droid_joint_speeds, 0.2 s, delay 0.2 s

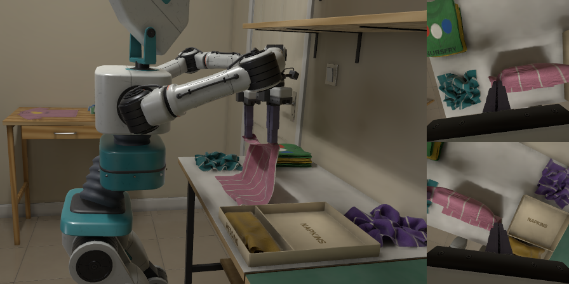R joints 114 23 -95 90 -71 93 -128, 468 -78 216, 5 0 -100, 24 -97 2, 2. L joints 112 38 -100 99 105 -90 60, 470 164 178, 5 0 -100, 0 -100 0, 2. Torso joints 303. Base. Camera -30 -1318 513, 23 94 -23, 97 -23 5

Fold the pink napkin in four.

[-0.16, -0.09, -0.07, -0.26, -0.13, -0.09, -0.19, 1.00, -0.17, -0.12, -0.04, -0.29, -0.11, 0.10, -0.17, 1.00, 0.000, 0.000, 0.000, 0.00]
